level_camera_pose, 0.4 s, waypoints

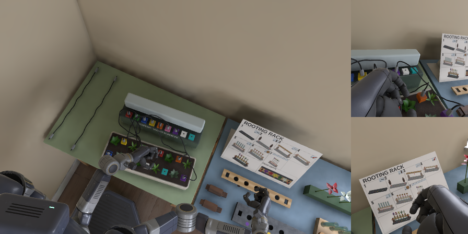R 431 1177 113, -33 67 67, 90 0 44, 12, tips 18 27 106, 18 66 108, 6 43 74, -10 41 66, -21 39 60. L 11 1234 247, 68 68 -28, -38 0 -93, 12, tips 17 -28 107, 18 -66 107, 6 -43 74, -10 -40 66, -21 -39 60. Base. Camera 1477, 8 93 36, 100 -8 0
R608794278467567567590500544012t500500500i500500500m500500500r500500500l500500500 L503809312568568472462500407012t500500500i500500500m500500500r500500500l500500500 B500500500

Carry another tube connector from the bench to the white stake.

R605794281468567567590500543012t500501500r500500499 L473802320551584481482488402012t500500499i499499500l501500500
